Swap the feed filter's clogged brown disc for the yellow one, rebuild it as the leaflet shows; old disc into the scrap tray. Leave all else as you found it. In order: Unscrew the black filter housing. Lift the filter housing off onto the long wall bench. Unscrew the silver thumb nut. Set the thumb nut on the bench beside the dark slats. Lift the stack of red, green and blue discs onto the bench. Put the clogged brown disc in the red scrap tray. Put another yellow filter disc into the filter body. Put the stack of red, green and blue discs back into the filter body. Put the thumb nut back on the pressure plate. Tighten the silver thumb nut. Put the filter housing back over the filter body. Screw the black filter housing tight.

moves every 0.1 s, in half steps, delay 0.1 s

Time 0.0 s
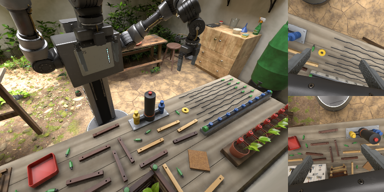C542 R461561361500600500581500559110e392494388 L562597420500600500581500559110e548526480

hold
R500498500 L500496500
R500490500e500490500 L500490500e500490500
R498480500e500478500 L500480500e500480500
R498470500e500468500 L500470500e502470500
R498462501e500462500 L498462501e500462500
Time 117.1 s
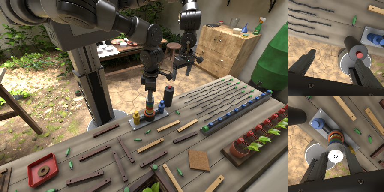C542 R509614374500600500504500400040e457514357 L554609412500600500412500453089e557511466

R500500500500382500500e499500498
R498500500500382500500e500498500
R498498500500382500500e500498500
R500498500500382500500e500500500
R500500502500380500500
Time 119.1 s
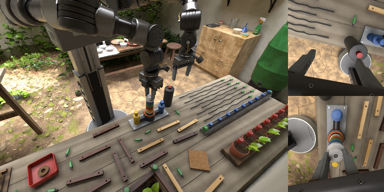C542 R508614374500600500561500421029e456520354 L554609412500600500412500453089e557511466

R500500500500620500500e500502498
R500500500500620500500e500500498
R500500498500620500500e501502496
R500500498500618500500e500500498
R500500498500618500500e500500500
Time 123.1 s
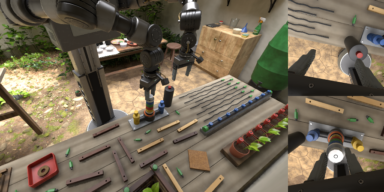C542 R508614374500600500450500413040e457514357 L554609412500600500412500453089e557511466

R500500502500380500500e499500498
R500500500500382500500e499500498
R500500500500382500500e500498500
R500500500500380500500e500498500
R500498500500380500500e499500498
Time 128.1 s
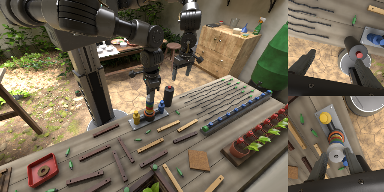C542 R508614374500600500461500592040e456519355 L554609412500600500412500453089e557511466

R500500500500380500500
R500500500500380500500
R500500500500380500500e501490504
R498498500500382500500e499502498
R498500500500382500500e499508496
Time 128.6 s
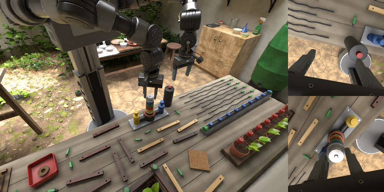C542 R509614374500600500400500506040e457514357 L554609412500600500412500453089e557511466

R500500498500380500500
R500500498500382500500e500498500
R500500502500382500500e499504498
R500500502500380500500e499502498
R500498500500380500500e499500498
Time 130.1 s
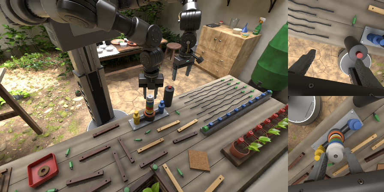C542 R509614374500600500599500512040e457513358 L554609412500600500412500453089e557511466

hold
hold
hold
R500500500500500500492
hold
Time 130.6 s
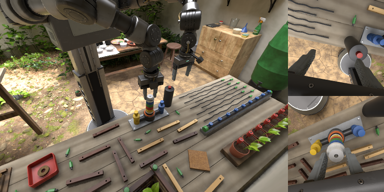C542 R508614374500600500595500533040e458510359 L554609412500600500412500453089e557511466

hold
R500500500500500500492
hold
R500500500500500500492
hold
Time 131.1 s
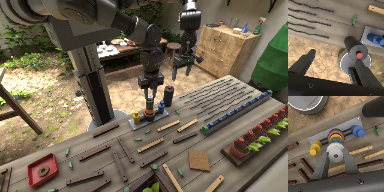C542 R509614374500600500594500533031e458510359 L554609412500600500412500453089e557511466

R500500500500500500492
R500500500500528500500
R500500500500574500500
R500500500500608500500
R500500500500618500500
R500500500500620500500
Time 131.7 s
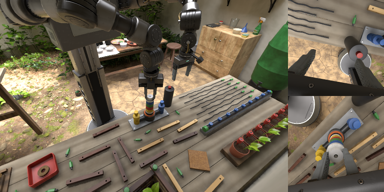C542 R508614374500600500599500487030e457514357 L554609412500600500412500453089e557511466

R500500500500618498500
R500500500500618498500
R500500500500620500500
R500500500500618500500e499516496
R500500500500620500500e501498496
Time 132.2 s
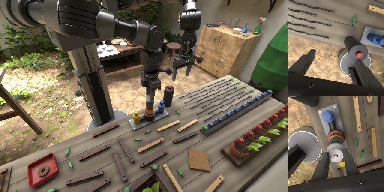C542 R508614374500600500532500405030e456523354 L554609412500600500412500453089e557511466

R500500498500620500500e500498500
R500500498500618500500e500500500
R500500498500618500500e500498502
R500500498500620500500e502496499
R500500498498620500500e501500496
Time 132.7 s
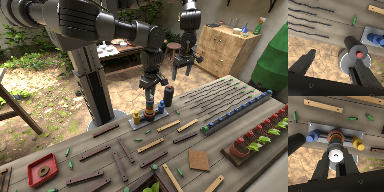C542 R508614374500600500429500429030e456523354 L554609412500600500412500453089e557511466

R500500498498618500500e500502500
R500500498500618500500e500498500
R499500498500618500500e500498498
R499500498500620500500e500498498
R499500498500620500500e500496498
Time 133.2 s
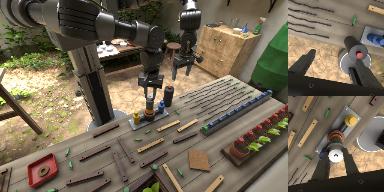C542 R509614374500600500405500532030e456523354 L554609412500600500412500453089e557511466

R499500498500618500500e498498500
R499500498500620500500e499504498
R499500498500620500500e501502502
R499500498500618500500e502496500
R498500500500592500500
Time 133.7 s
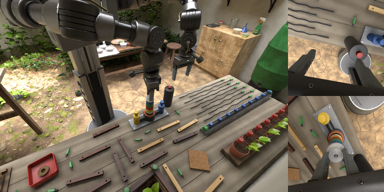C542 R509614374500600500487500599030e455523354 L555609412500600500412500453089e557511466

R498500500500546500500e498498500
R498500500500512502515
R498500500500500502510
hold
hold
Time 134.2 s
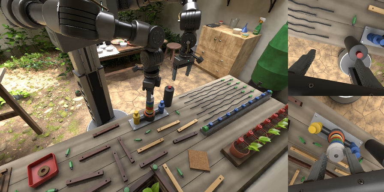C542 R509614374500600500529500596045e456522354 L554609412500600500412500453089e557512466

hold
R500500500
R500500500500474500500
R500500500500426500500
R500500500500392500500
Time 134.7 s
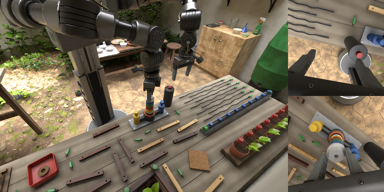C542 R508615374499600500514500599040e456522354 L554609412500600500412500453089e557512466

R500500500500384498500
R500498500500380498500e504462511
R498498500500380500500e504472509
R500498500500380500500
R500500500500380500500e501498502
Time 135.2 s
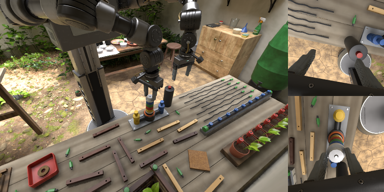C542 R508614374500600500419500558040e457515357 L554609412500600500412500453089e557511466

R500500500500382500500e500504500
R500500500500382500500e499504498
R498500500498382500500e500500500
R498500500500382500500e500498500
R500500500500380500500e500500500
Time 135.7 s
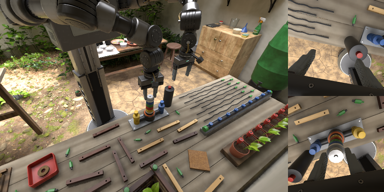C542 R508615374500600500412500453040e457514357 L554609412500600500412500453089e557511466

R500498500500380500500e500500500
R500498500500380500500e500500500
R500500500500382500500e500500500
R500502500500382500500e499500498
R498500500500380500500e499500498
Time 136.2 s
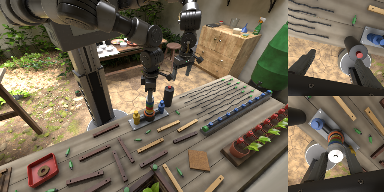C542 R509615374500600500503500400040e457514357 L554609412500600500412500453089e557511466

R500498500500382500500e499498498
R500500500500380500500e500500500
R500500500500382500500e500500500
R500500502500382500500e500500500
R500498500500382500500e500498500
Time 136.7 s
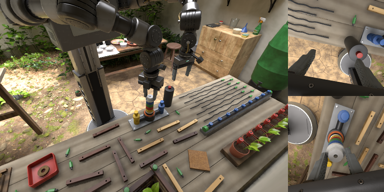C542 R509615374500600500591500459040e457514357 L554609412500600500412500453089e557511466

R500500500500382500500
R500500500500406500500
R498500501500454500500
hold
hold
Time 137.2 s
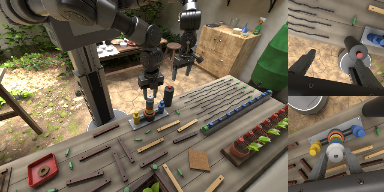C542 R508615374500600500594500533040e457511358 L554609412500600500412500453089e557511466

hold
R500500500500500500492
R500500500
hold
R500500500500500500492
hold
R500500500500500500492
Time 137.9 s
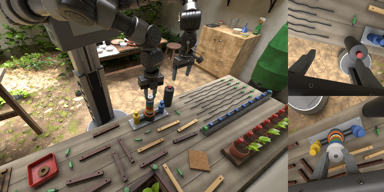C542 R509615374500600500594500533032e457511358 L554609412500600500412500453089e557511466

hold
R500500500500500500492
R500500500500524500500
R500500500500568500500
R500500500500598500500
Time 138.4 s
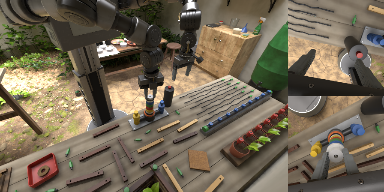C542 R509615374500600500598500520031e457512358 L554609412500600500412500453089e557511466

R500500500500608500500
R500500500500608500500
R500500500500610500500
R500500500500610500500
R500500500500608498500
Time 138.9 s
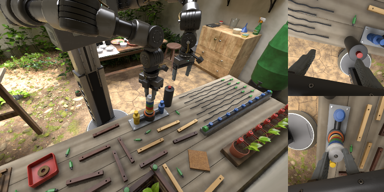C542 R508615374500600500569500428031e456519355 L554609412500600500412500453089e557511466

R500500500500608498500e496514493
R500500500500608500500e501500496
R500500500500610500500e502498500
R500500498500610500500e502500499
R500500498500610500500e502502499
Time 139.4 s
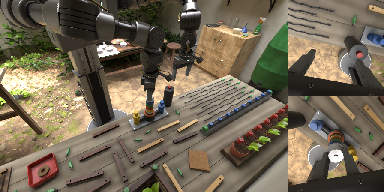C542 R508615374500600500475500403031e456523354 L554609412500600500412500453089e557512466

R500500498500610500500e500504498
R500500498500610500500e501496496
R500500498500608500500e501496496
R500500498500610500500e500500500
R500500498500610500500e502500499
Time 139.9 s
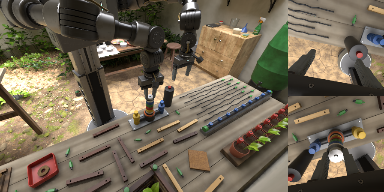C542 R509615374500600500404500470031e456523354 L554609412500600500412500453089e557512466

R499500498500598500500
R499500498500576500500e500496498
R499500498500562500500
R499500498498556500500e500500500
R499500498498556500500e500496502
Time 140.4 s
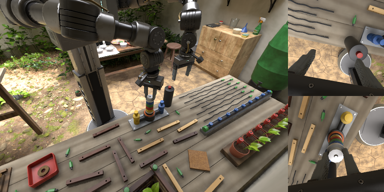C542 R509615374500600500411500545031e456523354 L554609412500600500412500453089e557511466

R499500498500556500500
R499500498500554500500e498500500
R499500498500554500500e500494500
R499500498500556500500
R499500498500556500500e499502498
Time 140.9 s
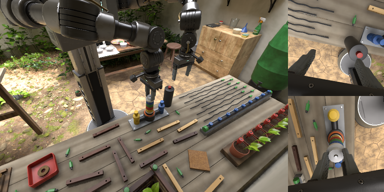C542 R509615374500600500445500583031e456523354 L554610412500600500412500453089e557511466

R499500498500556500500
R499500498500556500500e502492500
R499500498500556500500
R499500498500554500500e500496500
R498500500500556500500
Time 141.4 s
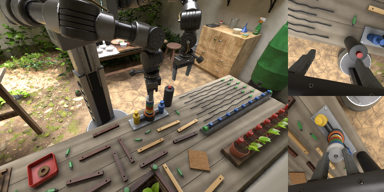C542 R509615374500600500494500600031e456523354 L554609412500600500412500453089e557511466

R498500500500556500500e498500500
R498500500500544500500
hold
hold
R500500498500502500500
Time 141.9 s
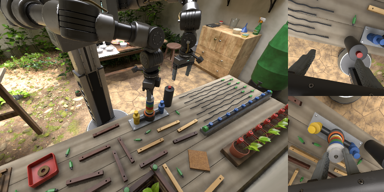C542 R508615374500600500528500596031e455523353 L554609412500600500412500453089e557511466

hold
R500500498500502500514
R500500498500500500509
hold
hold
hold
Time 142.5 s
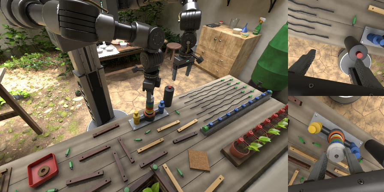C542 R509615374500600500529500596040e455523353 L554609412500600500412500453089e557511466

hold
R500498502500474500500
R500498500500428500500
R500500500500396500500
R498500500500384500500
R498500500498382500500e506468512
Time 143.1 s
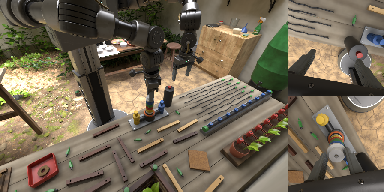C542 R508615374500600500473500596040e456521354 L554609412500600500412500453089e557511466

R500498500498384500500
R500498502500384500500
R500500500500384500500e500492502
R500500498500384500500e499502498
R498500500500382500500e499500498
